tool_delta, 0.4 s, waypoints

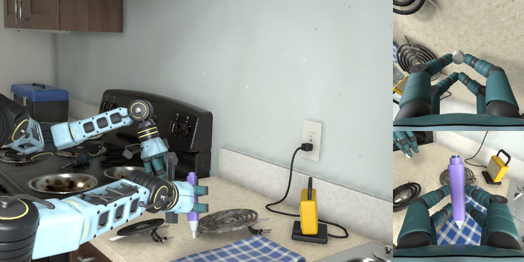R 5 369 1064, 40 37 84, 92 -19 -35, 16, tips 19 -17 130, 19 16 130, -19 17 131, -19 -16 130. L -78 427 1381, 34 92 -19, -44 33 84, 13, tips 19 14 130, 19 -15 131, -19 -5 130, -19 5 130. Camera 514, 1 19 98, 100 -4 0

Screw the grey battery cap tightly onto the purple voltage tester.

R498496504492499475485t500527488i499460472m499457468r499542468 L522383500535495509487t500486494i500523490m500520489r500480489
